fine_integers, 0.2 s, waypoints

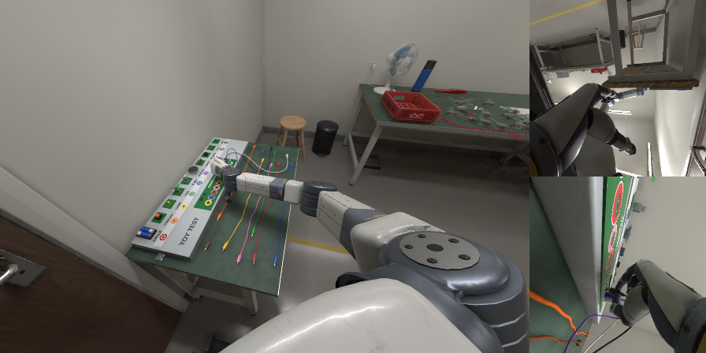R 787 -199 805, 68 -59 -43, 67 74 5, 0, tips 18 34 107, 19 54 110, 6 45 62, -10 43 56, -22 42 51. L 92 277 676, 68 -20 70, -24 85 47, 96, tips 15 12 123, 21 -106 124, 4 -106 125, -13 -107 122, -28 -104 102. Base. Head -30 44. Camera 120 -40 1375, 62 -35 -70, -50 -87 0
78675,-19911,80529,7637,18978,-4136,42,1758,3393,10668,1873,5412,10966,641,4458,6245,-1006,4293,5606,-2184,4161,5130,9188,27748,67578,3852,6997,4185,9600,1505,1198,12309,2111,-10565,12424,399,-10619,12530,-1255,-10691,12154,-2815,-10436,10222,0,0,0,-5189,7760

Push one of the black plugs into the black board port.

78629,-19911,79902,7634,18999,-4160,0,1926,5159,9576,2317,3400,9446,638,4459,6231,-1018,4320,5585,-2119,4073,5199,9202,27760,67592,3855,7003,4184,9600,1502,1196,12309,2112,-10564,12424,399,-10618,12530,-1257,-10691,12154,-2817,-10435,10223,3,2,2,-5170,7762
